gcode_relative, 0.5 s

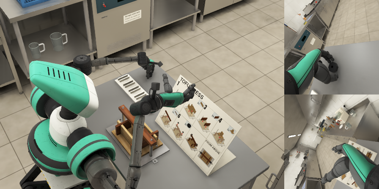R 444 -255 519, 74 67 -4, 64 -72 -26, 96, tips 15 -12 123, 21 106 124, 4 106 125, -13 107 122, -28 104 102. L 709 304 21, 0 0 -100, -79 -61 0, 46, tips 15 -16 124, 24 -77 126, 6 -77 125, -10 -40 66, -22 -39 60. Base. Camera -219 -974 1409, 40 59 -70, 83 -56 1

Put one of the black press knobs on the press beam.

T2 G91 G1 X0.2 Y-0.1 Z-1.6 A0.0 B0.0 C0.0 S31.5
T2 M100 (thumb) 0.4 -7.7 -0.1
T2 M100 (index) 0.0 8.5 -0.8
T2 M100 (middle) 0.0 8.7 0.0
